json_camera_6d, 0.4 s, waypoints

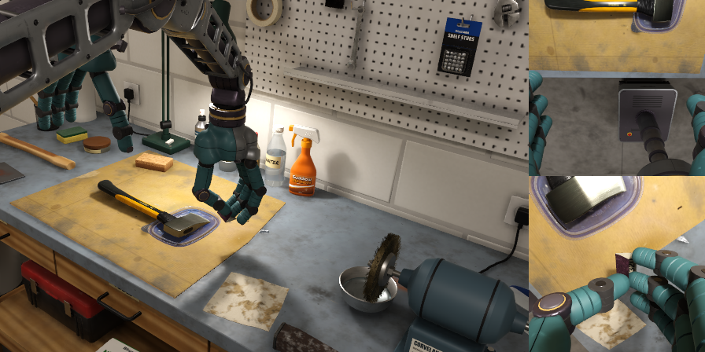R -101 83 1263, -7 89 44, 89 -14 43, 0, tips 0 3 221, 37 34 235, 0 26 233, -37 33 234. L -405 -112 1175, -6 90 44, 83 29 -48, 202, tips 0 120 232, 37 -117 234, 0 -117 234, -37 -117 234. Camera 755, 6 -90 -44
{"right": {"position": [-0.101, 0.083, 1.263], "rotation": [-0.451, -0.426, 0.785, 0.890, -0.144, 0.433], "gripper": 0.000, "thumb": [0.000, 0.003, 0.221], "index": [0.037, 0.034, 0.235], "middle": [0.000, 0.026, 0.233], "ring": [-0.037, 0.033, 0.234]}, "left": {"position": [-0.405, -0.112, 1.175], "rotation": [0.561, -0.330, 0.759, 0.825, 0.293, -0.482], "gripper": 0.202, "thumb": [0.000, 0.120, 0.232], "index": [0.037, -0.117, 0.234], "middle": [0.000, -0.117, 0.234], "ring": [-0.037, -0.117, 0.234]}}

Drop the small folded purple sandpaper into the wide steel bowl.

{"right": {"position": [0.041, 0.121, 1.210], "rotation": [-0.624, -0.295, 0.724, 0.776, -0.349, 0.526], "gripper": 0.000, "thumb": [0.000, 0.011, 0.217], "index": [0.037, 0.034, 0.235], "middle": [0.000, 0.016, 0.230], "ring": [-0.037, 0.033, 0.235]}, "left": {"position": [-0.405, -0.112, 1.176], "rotation": [0.561, -0.331, 0.759, 0.825, 0.294, -0.482], "gripper": 0.202, "thumb": [0.000, 0.120, 0.232], "index": [0.037, -0.117, 0.234], "middle": [0.000, -0.117, 0.234], "ring": [-0.037, -0.117, 0.234]}}
